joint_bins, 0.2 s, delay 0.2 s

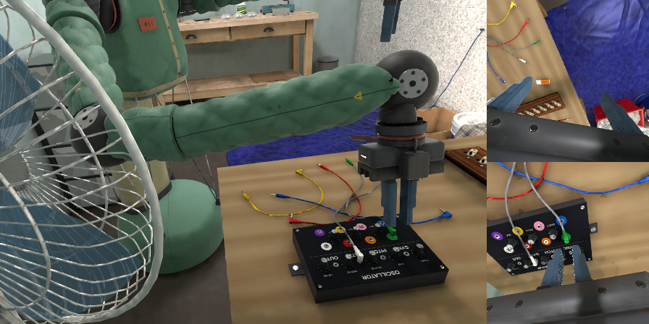R joints 62 36 -49 71 45 -98 75, 988 -428 76, 15 -21 -97, 82 58 0, 16. L joints 96 19 -86 76 93 -97 58, 899 -23 295, 0 0 -100, 0 100 0, 110. Torso joints 563. Camera 969 -866 409, -44 75 -50, 88 47 -7

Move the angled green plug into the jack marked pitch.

127 128 128 128 128 129 128 37 128 128 128 128 128 128 128 255 128
